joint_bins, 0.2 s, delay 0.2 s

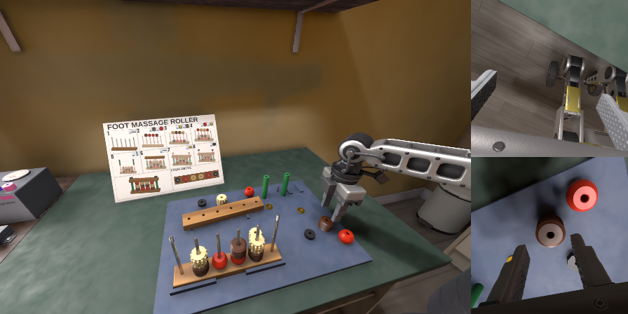R joints 92 100 -100 115 -94 83 -50, 298 -463 822, 0 0 -100, -91 41 0, 46. L joints 110 74 -77 129 -64 111 -119, 289 280 1016, 0 0 -100, 0 -100 0, 110. Torso joints 320. Base. Camera 119 -43 1217, 76 -41 -51, -48 -88 0

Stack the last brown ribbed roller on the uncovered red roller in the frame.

128 128 128 128 128 128 128 107 128 128 128 128 128 128 128 255 128 128 128 128
